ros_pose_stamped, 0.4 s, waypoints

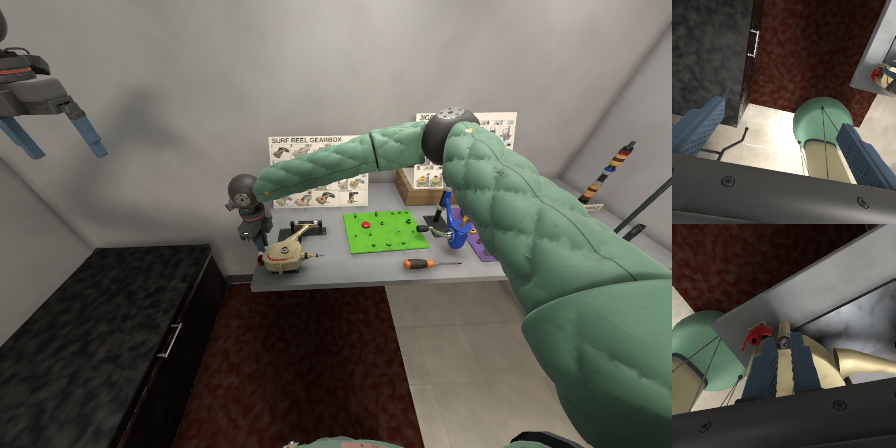R 655 196 886, 0 0 -100, 96 -28 0, 14. L 603 498 1233, 0 0 -100, 0 -100 0, 110. Base. Head -4 41. Camera 129 -2 1426, 75 -5 -66, -7 -100 0
right_pose: {position: {x: 0.6548, y: 0.1960, z: 0.8860}, orientation: {x: 0.801, y: 0.598, z: 0.002, w: 0.001}}
right_gripper: {position: 0.0142}
left_pose: {position: {x: 0.6028, y: 0.4984, z: 1.2330}, orientation: {x: -1.000, y: 0.000, z: 0.000, w: 0.000}}
left_gripper: {position: 0.1100}
base: {forward: 0.0000, left: 0.0000, turn_left: 0.000}
head: {pan: -0.070, tilt: 0.724}

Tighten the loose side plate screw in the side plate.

right_pose: {position: {x: 0.6558, y: 0.1958, z: 0.8853}, orientation: {x: 0.903, y: 0.429, z: -0.002, w: 0.000}}
right_gripper: {position: 0.0002}
left_pose: {position: {x: 0.6027, y: 0.4984, z: 1.2330}, orientation: {x: -1.000, y: 0.000, z: 0.000, w: 0.000}}
